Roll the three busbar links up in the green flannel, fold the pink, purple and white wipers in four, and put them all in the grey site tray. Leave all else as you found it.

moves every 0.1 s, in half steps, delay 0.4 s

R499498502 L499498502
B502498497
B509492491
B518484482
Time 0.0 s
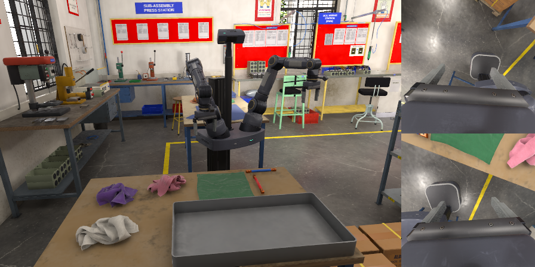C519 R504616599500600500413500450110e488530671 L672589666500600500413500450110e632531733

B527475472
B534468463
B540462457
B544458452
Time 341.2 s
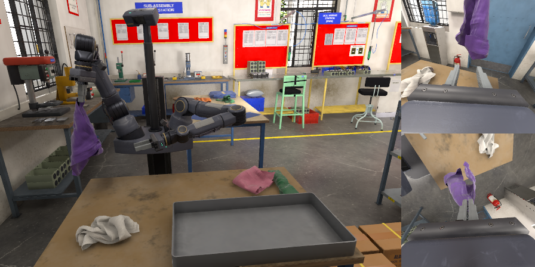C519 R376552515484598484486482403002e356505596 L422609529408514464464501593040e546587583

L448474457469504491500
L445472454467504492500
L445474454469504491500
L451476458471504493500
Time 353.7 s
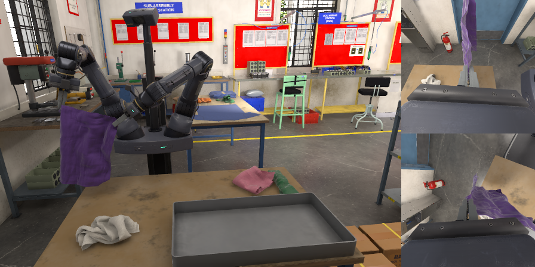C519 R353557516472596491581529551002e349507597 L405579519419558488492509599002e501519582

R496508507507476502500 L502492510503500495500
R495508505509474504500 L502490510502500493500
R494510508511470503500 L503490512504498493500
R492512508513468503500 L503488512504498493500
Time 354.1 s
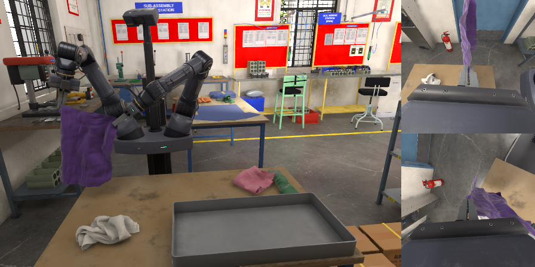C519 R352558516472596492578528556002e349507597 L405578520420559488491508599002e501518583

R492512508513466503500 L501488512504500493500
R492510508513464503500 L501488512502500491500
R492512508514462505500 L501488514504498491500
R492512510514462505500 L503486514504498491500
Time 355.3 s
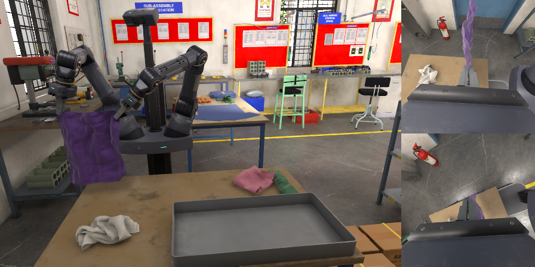C519 R348566520469595496523512596002e347507598 L406572525430571491490503599002e494512590

R497506505507482502500 L500494508
R499502504504488501500 L501494506501500498500
R501500504502492501500 L501496506
hold
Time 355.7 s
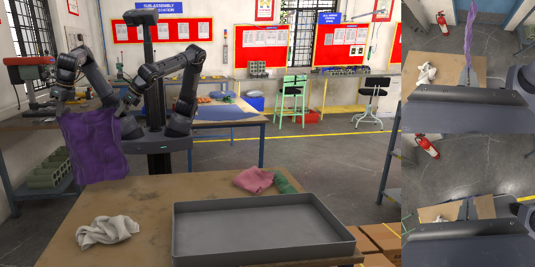C519 R346568521467594496499504600002e347507599 L406570527435575492489501599002e493511592

R500498502
hold
hold
hold
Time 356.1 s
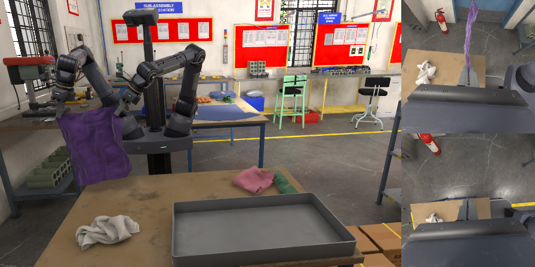C519 R345569521466594497490500599002e346507599 L406569528436577493489500599002e492510592

hold
hold
hold
hold
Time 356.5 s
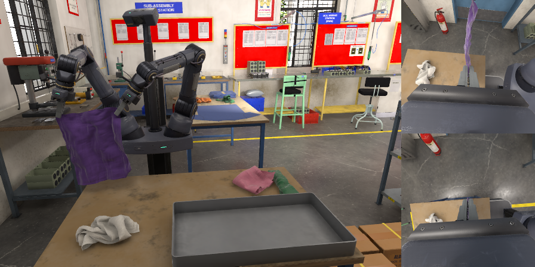C519 R345569521466594496489500599002e346507599 L406569528436577493489500599002e492510592

R501500504
R500502508 L500502508
R498504517 L500504516
R494508528 L497508530
R491510537 L495510538
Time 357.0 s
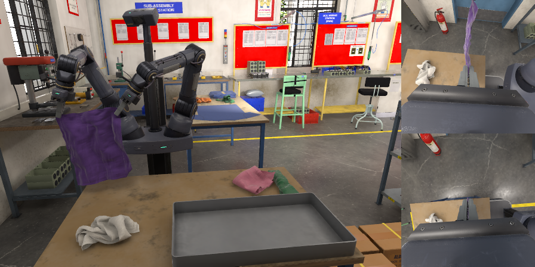C519 R345569521466594496490500599002e346507599 L406569528436577493489500599002e492510592

R488514544 L494516545
R487518546 L495518547
R488520544 L494520545
R491520539 L493520541
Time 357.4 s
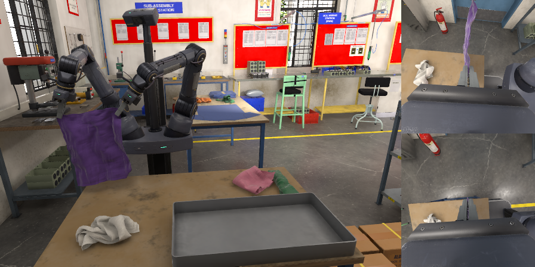C519 R345571524466594496489500599002e346507602 L406570531436577493489500599002e493510594

R493520532 L495520532
R495518524 L499520523
R499516513 L500518510
R501516504 L501516504
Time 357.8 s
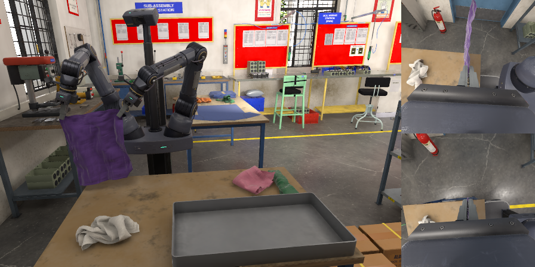C519 R342575533466594496489500599002e346505610 L404575541436577493489501599002e494508598

R502518501 L500516502
R500518502 L502518501
R501518496502498500500 L501520498502500500500
R503520487 L503520487504500501500
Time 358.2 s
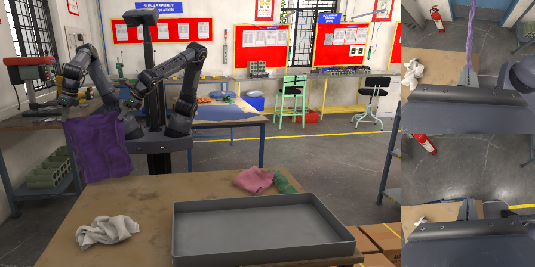C519 R341579537466594496490500599002e346505614 L403579544436577493489500599002e495508600

R504524474506500501500 L504524474506500501500
R504524466507500502500 L506526466506500501500e489516464
R505528462507500502500 L507528461506500501500
R507530459 L507530459504500501500
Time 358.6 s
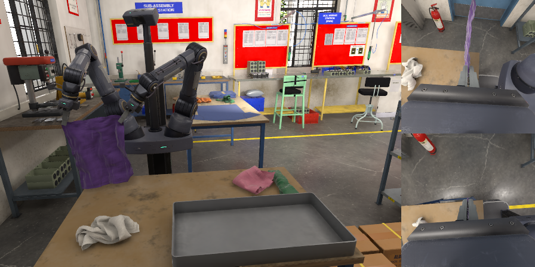C519 R341582537466594497489500599002e346505612 L403582544436577493489500599002e494508598

R507536453502500500500 L507536453
R508538449 L506540449502498501500
R507544443e509524428 L509544442
R508546440500498500500 L508546440
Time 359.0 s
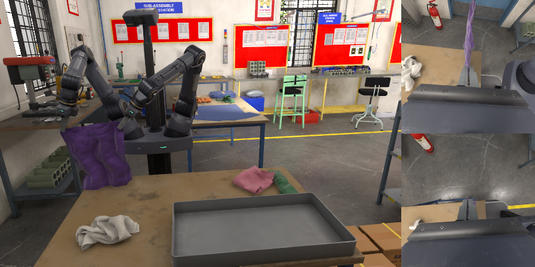C519 R341589529465594502489494599002e345507602 L404589536436577497489495599002e492512590

R510548440 L510548440
R508548438 L508548440
R509550434496500501500 L509550436498500499500
R509552434494500501500 L511552434496500499500
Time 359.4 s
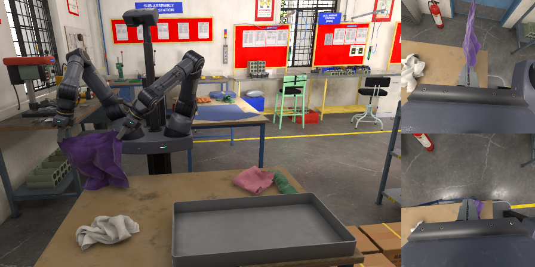C519 R343598517466594503489493599002e346511588 L406598524436576498489493599002e491518580

R510552432492500500500 L510554432492500500500
R509552434491500498500 L509552434492500500500
R510550438491500498500 L507550437491500498500
R508552440492498500500 L508552440491500498500
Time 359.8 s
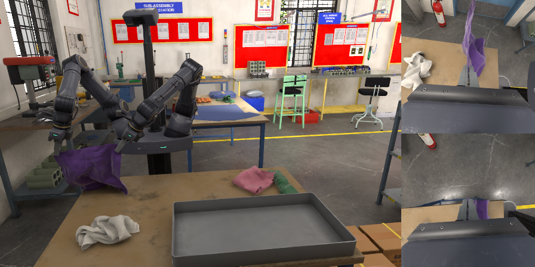C519 R344607506466594502489494599002e348519574 L407607513436577498489494599002e489527569

R509550442490498500500 L509552442489500498500
R507550445489500498500 L509550444490498500500
R506548449487500499500 L508548449490498500500
R507544453487500499500 L507544453489500498500
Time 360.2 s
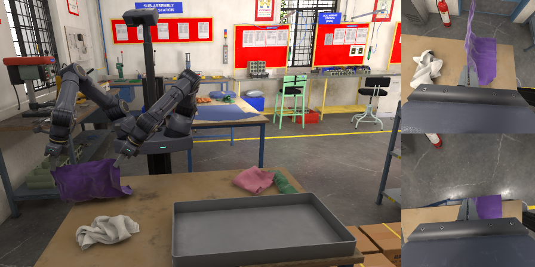C519 R346619490466594497490499599002e349528562 L409619497437577493489500599002e486538560

R506540457489498498500 L506540457489500498500
R505534460489498498500 L505534462489500498500
R506532464489500498500 L506532464489500498500
R507528468490500500500 L507528468489500498500
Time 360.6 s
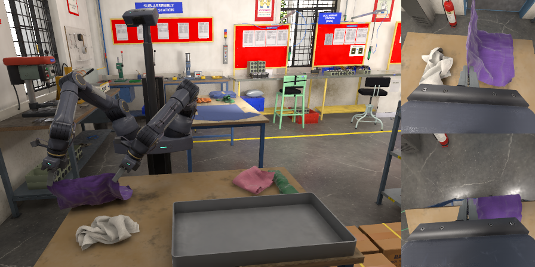C519 R347629480467594491489506599002e351537553 L410629487437577489489506599002e484549554

R504522474492500500500 L506522474492500500500
R504512481494500499500 L504514483494498499500
R500504492496500499500 L502506491
R502500500 L501500498498500500500
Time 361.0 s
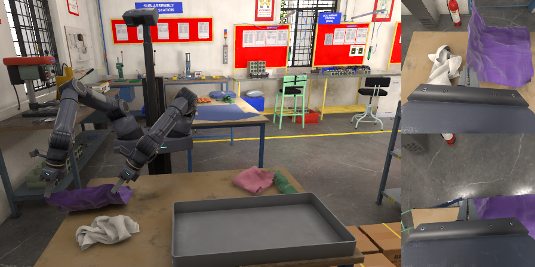C519 R348638470468593484489514599002e353545548 L411638477438576483490514599002e482558550

hold
L501498504
hold
hold
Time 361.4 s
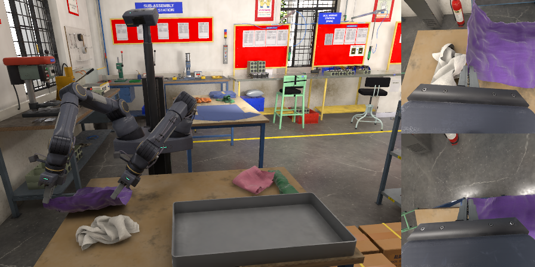C519 R348641466468593480490517598002e354548546 L411641473438576480489517598002e481562548

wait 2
R500494510498500500500 L500494510498500500500
R499490521496500501500 L501490520496500499500
R498484533494500499500e499462521 L500486533492500500500
R498482544491500498500e496452528 L498482544491500498500
R498484552489500498500e493452532 L496484550489500498500
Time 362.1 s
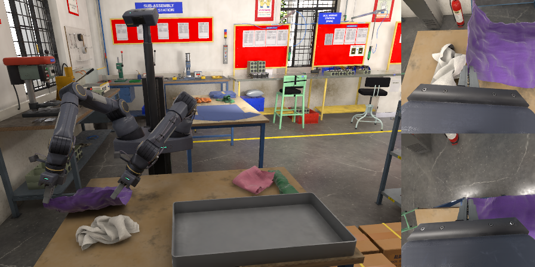C519 R348641466468593480489517598002e353548546 L411640473438576480489517598002e481562548

R497488556489500498500 L496486552489500498500
R497494554490500500500 L496494552490500500500
R499498554490500500500 L498498552490500500500
R499504556491500498500 L497506554489500498500
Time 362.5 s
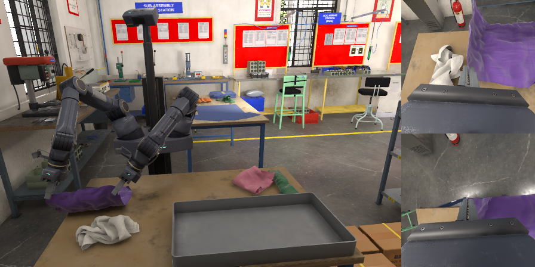C519 R348638472468592477490521597002e353541550 L411638479438575477489521597002e485556551

R496508561491500498500 L498508558489500498500
R496512561489500498500 L496512559489500498500
R498514560487500499500 L498516558489500498500
R499518554487500497500 L496520552489500497500
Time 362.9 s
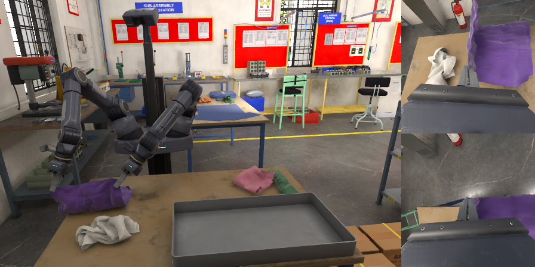C519 R347637483469590470490528595002e352532557 L410637489439573471489528595002e489548554

R496526552487498497500 L498526552488498493500
R496534552488498493500 L497534548487496489500
R496542552489496490500e454518499 L497544548488494484500
R497544548489496488500e424532500 L498548544488494484500e437498495
